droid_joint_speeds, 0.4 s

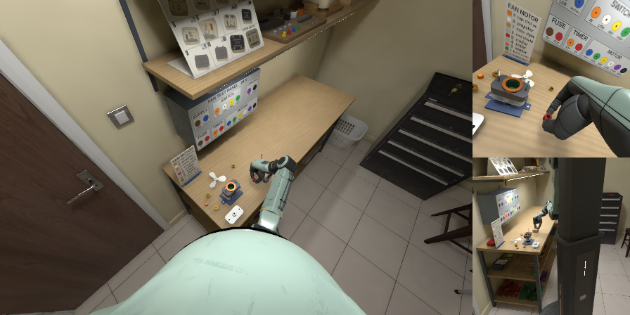R joints 19 21 74 36 -82 -56, 634 -51 120, -10 13 -99, 78 63 1, 4, tips 20 39 148, 21 71 151, 8 54 76, -13 51 68. Torso joints 805. Base. Head 5 52. Camera 105 6 978, 61 5 -79, 9 -100 0

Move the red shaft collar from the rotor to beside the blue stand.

[0.01, -0.04, -0.43, 0.07, 0.06, -0.70, 1.00, 0.000, 0.000, 0.000, 0.000, 0.000, 0.000, 0.000, 0.000, 0.000, 0.000, 0.000, 0.000, 0.000, 0.000, 0.000, 0.000, 0.00, 0.00]
